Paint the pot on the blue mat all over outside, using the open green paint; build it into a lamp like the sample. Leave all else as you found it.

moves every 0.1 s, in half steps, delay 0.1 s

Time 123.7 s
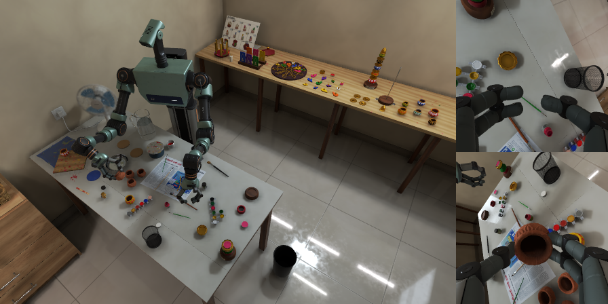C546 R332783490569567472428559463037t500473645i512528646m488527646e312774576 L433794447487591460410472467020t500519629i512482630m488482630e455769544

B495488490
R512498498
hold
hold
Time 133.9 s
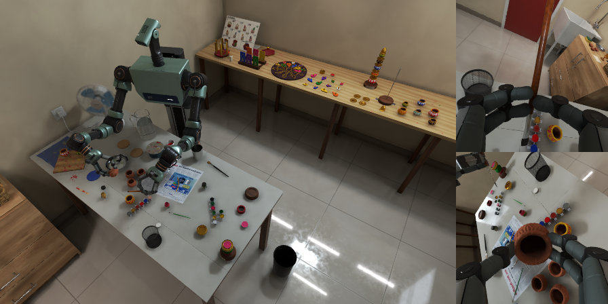C546 R325783494568567470427558465037t500473646i512528646m488527646e304774583 L378777452436552443423464553001t500510628i512493630m488491629e432778557

hold
L500496502
hold
hold
hold
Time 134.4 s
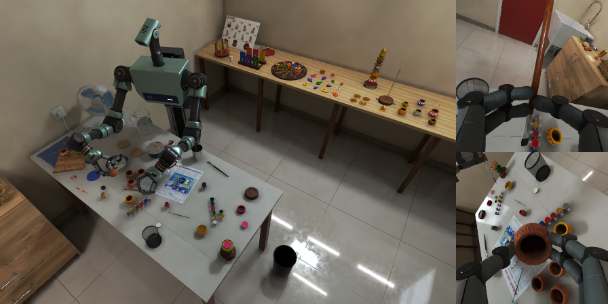C546 R325783494568567470427558465037t500473646i512528646m488527646e304774583 L377775451434549444426465557001t500510628i512493630m488491629e432777556

hold
L501500504
hold
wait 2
B501503502
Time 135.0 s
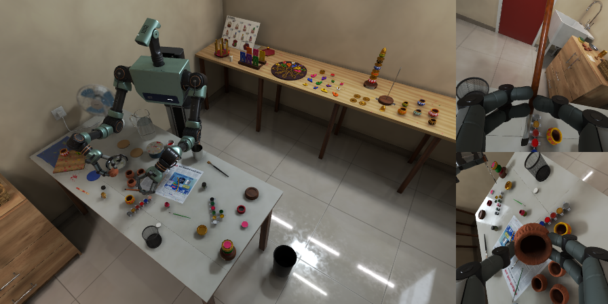C546 R325783494568567470427558465037t500473646i512528646m488527646e304774583 L377775452434549444426465557001t500510628i512493630m488491629e432777556

B505512509
B510526519
B514539529
L515502494 B517550536
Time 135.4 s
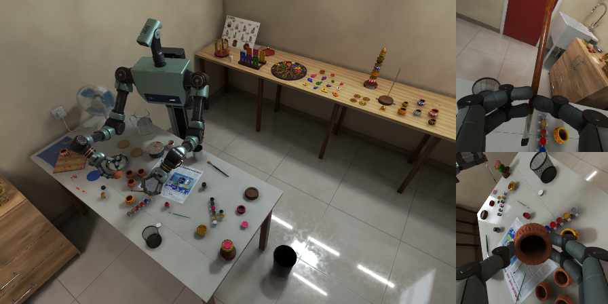C546 R335783489569567473428559462037t500473646i512528646m488527646e310774578 L389775448436550441423466554001t500510628i512493630m488491629e439777554

B519556541
B519558542
B519555541
B517549537
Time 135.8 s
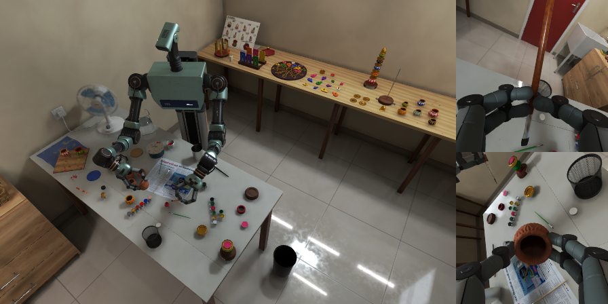C546 R378783469571568482433558454037t500473646i512528646m488527646e339774556 L436776435443550434418465544001t500510628i512493630m488491629e469777548

B514542533
B510531524
B506517513
hold
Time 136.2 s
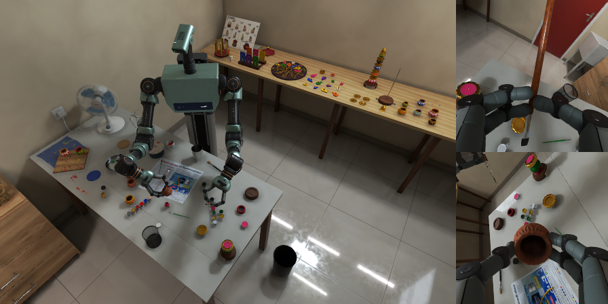C546 R407783460572568488437558448037t500473646i512528646m488527646e363774542 L468776431449549430414464537001t500510628i512493630m488491629e494777547

hold
L490496503500500498500
hold
hold
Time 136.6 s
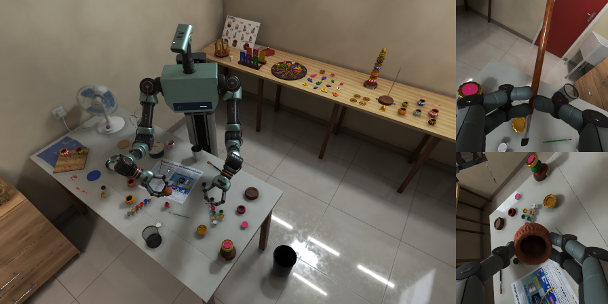C546 R405783460573567488438559448037t500473646i512528646m488527646e364774541 L466775432450550430414466537001t500510628i512493630m488491629e495777546

hold
hold
hold
hold
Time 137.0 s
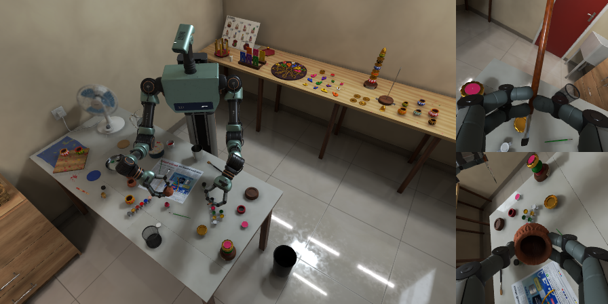C546 R407783460573567488438558448037t500473646i512528646m488527646e365774541 L468775431449550430414465537001t500510628i512493630m488491629e495777546

hold
R511500506498500498500 L505514505492508499500
R522506513497498494500 L509532509484518500500
R541512522494496487500 L512546516478522499500
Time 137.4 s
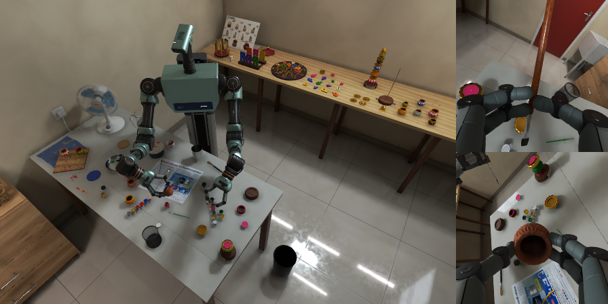C546 R408783461574566488438559448037t500473646i512528646m488527646e365775541 L468777432447548430415467542001t500510628i512493630m488491629e496777547

R561520530491496481500 L511554524474526499500
R572524538489496474500 L508564533474526497500
R575526540489494474500 L501568538476526497500
R578528539487494474500 L492572547478528497500
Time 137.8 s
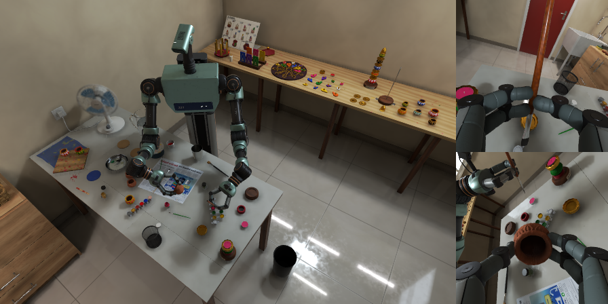C546 R421788467583554486449563442037t500473646i512528646m488527646e370781549 L469790437435536433424477562001t500510628i512493630m488491629e503782554

R580528539488494472500 L483572554478528497500
R572524536489494474500 L472562559478528497500
R566522533491494479500 L461556563478528495500
R545514524494496485500 L458540559480526495500
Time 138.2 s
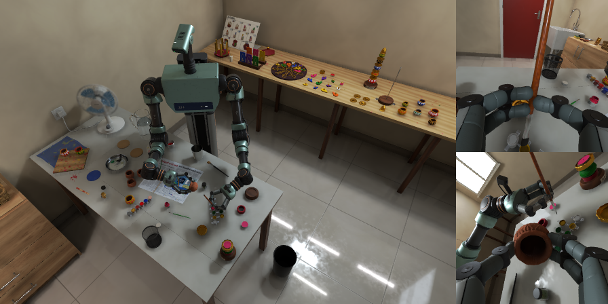C546 R438793474592536486464566434037t500473646i512528646m488527646e380787560 L465805449423528443439490578001t500510628i512493630m488491629e505786561

R528510516495498489500 L457530553482524496500
R511504508 L471514532488516496500
L488504515496506499500
hold
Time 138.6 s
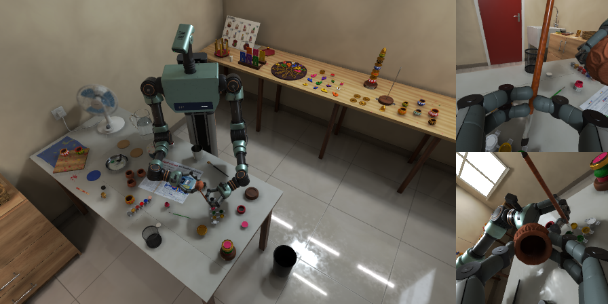C546 R443795477595530487470566432037t500473646i512528646m488527646e385789564 L458810458416524451450500586001t500510628i512493630m488491629e502788566

hold
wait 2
L500498500
hold
hold
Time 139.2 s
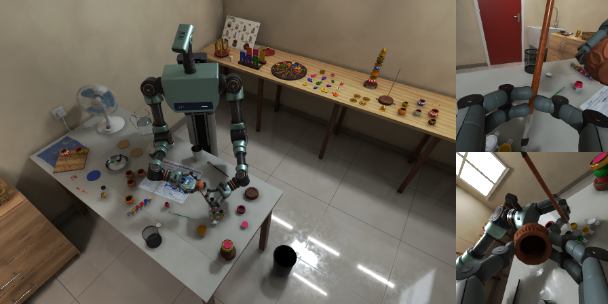C546 R443795477595530487469566432037t500473646i512528646m488527646e385789564 L458810458416524451450500587001t500510628i512493630m488491629e502788565

hold
R500498502506502499500 L502504502
R500498502512504498500 L504514501
R500498502510504497500 L506528499
L506540499
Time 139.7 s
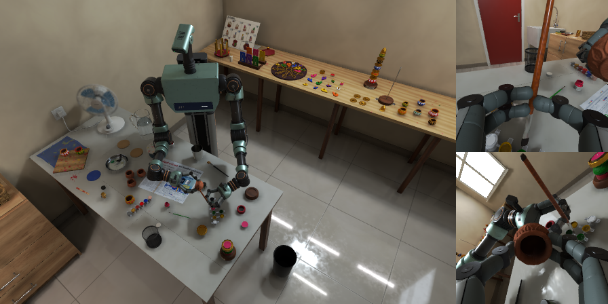C546 R443795477595530487469569435037t500473646i512528646m488527646e385789564 L458812457416524451450500587001t500510628i512493630m488491629e503788565

L504540501
L502534502
L502522502
L500514502
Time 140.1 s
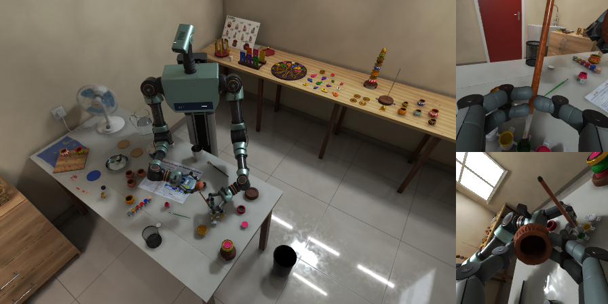C546 R443795476595529486469571437037t500473646i512528646m488527646e385789564 L459819457416524452450500587001t500510628i512493630m488491629e503787563

L500506502500500498500
L500500502
L499488504
L500472502
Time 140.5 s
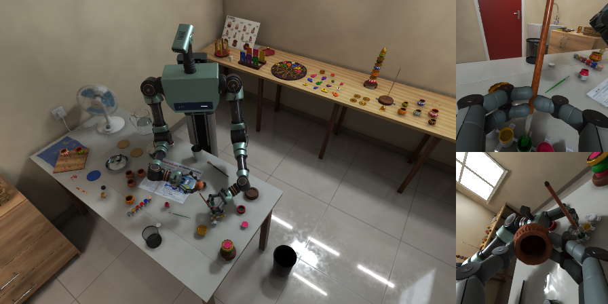C546 R443795477595529486469571437037t500473646i512528646m488527646e385789564 L459822457416524451450500587001t500510628i512493630m488491629e503787562

L500446502
L499424504498500502500
L502410516497502506500
L502406529495504509500
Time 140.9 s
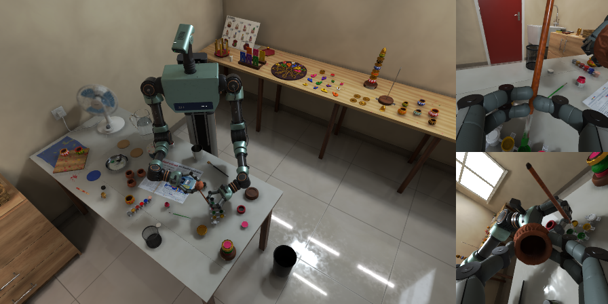C546 R443795476595529486469571437037t500473646i512528646m488527646e385789564 L459814457416525451450500587001t500510628i512493630m488491629e503788565

L505408539492506513500
L506412545492506517500
L506412549491506519500
L504412549491506519500
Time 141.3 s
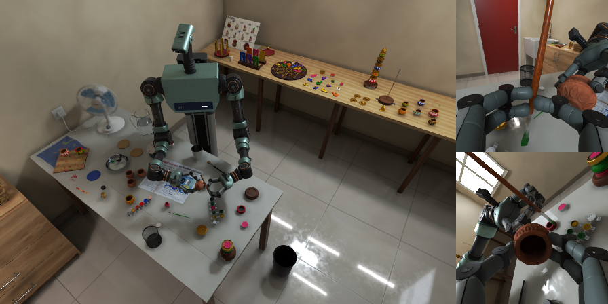C546 R443795477595529486469571437037t500473646i512528646m488527646e385789564 L460792465413515453453500588001t500510628i512493630m488491629e507790571

L496416546491508519500
L483422540492506517500
L456438528495504509500
L433454521
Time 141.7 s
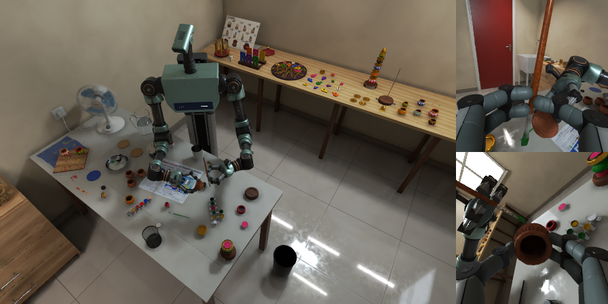C546 R443795477595529486469571437037t500473646i512528646m488527646e385789564 L460774474410501457457499590001t500510628i512493630m488491629e511791577

L437478520
L455494520500500502500
L478500515
hold
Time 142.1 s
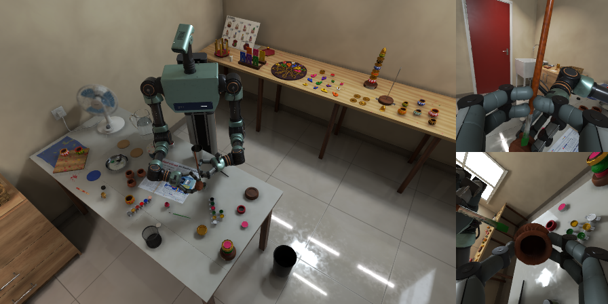C546 R443795476595529486469571437037t500473646i512528646m488527646e385789564 L447769478410498457457499590001t500510628i512493630m488491629e499793579

R502498502
hold
hold
hold
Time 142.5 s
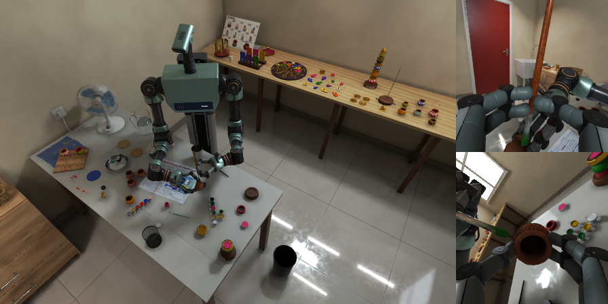C546 R443795477595529486469571437037t500473646i512528646m488527646e385789564 L447769479410498457457498590001t500510628i512493630m488491629e498793580

L500500502
L499500504
hold
hold
hold
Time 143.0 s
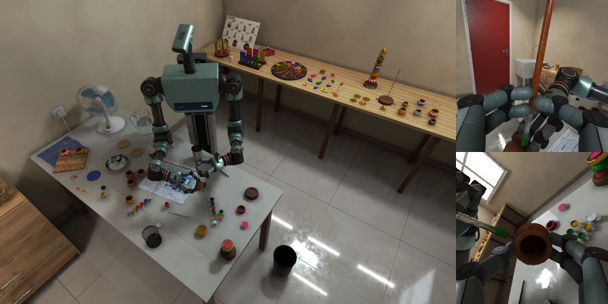C546 R443795477595529486469571437037t500473646i512528646m488527646e385789564 L447769479410498457457499590001t500510628i512493630m488491629e498793580

L496510497
R500498502496498501500 L495520493
R500498502467488506500 L497514494
R500498502434480509500 L499502496
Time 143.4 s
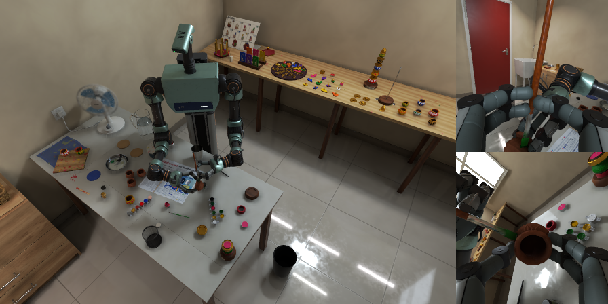C546 R443795477595530486469570436037t500473646i512528646m488527646e385789564 L446771478410498457457498591001t500510628i512493630m488491629e497793580

R500496502418476509500 L499498496
R499496504416474509500 L499496496m500511493
R499496504416472511500 L501496496
R500498502416474511500 L501498496
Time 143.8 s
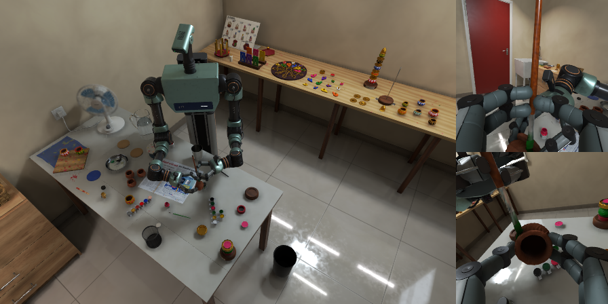C546 R443795477595529486481516403037t500474646i512528646m488527646e385789564 L446772477410498457457498590001t500510629i512492631m488492629e497793579

R500496502416474511500 L499500496
R499496504422476510500 L499500496
R500496502451484506500 L500494498
L498492500i500517488m500510494
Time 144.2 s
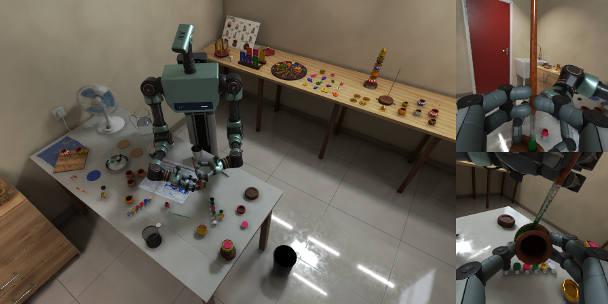C546 R443795477595530486499459409037t500473646i512528646m488527646e385789564 L446772475410498457457498590001t500510629i512492631m488492629e496792578

L492494503
L485498504
R497498504 L489504507
R499498504506502499500 L495506507
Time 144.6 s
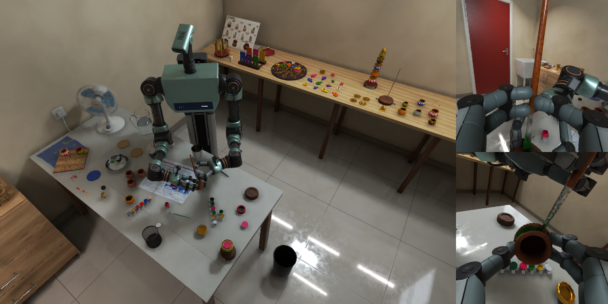C546 R443795477595529487501457410037t500473646i512528646m488527646e385789563 L444771475410498457457499590001t500510629i512493631m488492629e495792577

R502498502533510496500 L499504506
R502496500564520492500 L499502506
R500496500580526489500 L499500506500500500500
R500496500584526489500 L499500508
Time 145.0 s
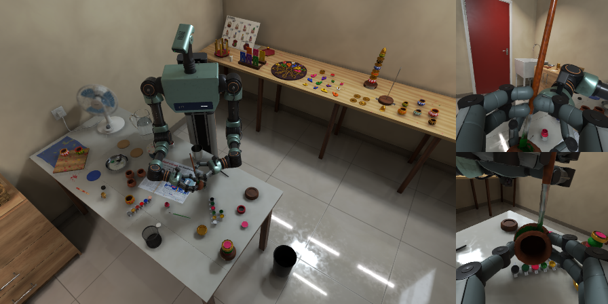C546 R443795477595530487490487401037t500473646i512528646m488527646e385789563 L444772476410498457457499590001t500510629i512494630m488491630e494793578

R500498502584526489500 L499500508t500484488i500514490m500513493
R500498502582526489500 L499500508
R502498502582526489500 L501500508
R502498502578524490500 L501498508
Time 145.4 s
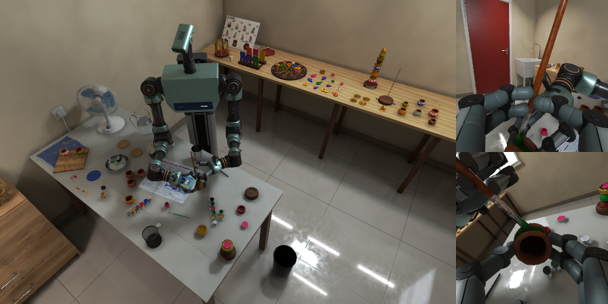C546 R443795477595529487474548416037t500473646i512528646m488527646e384789564 L444772477410498457457499590001t500510629i512494630m488490630e494793579

R500496502549516494500 L501488508
R500496500518506498500 L499478510
L499480506
R500500502500500500500
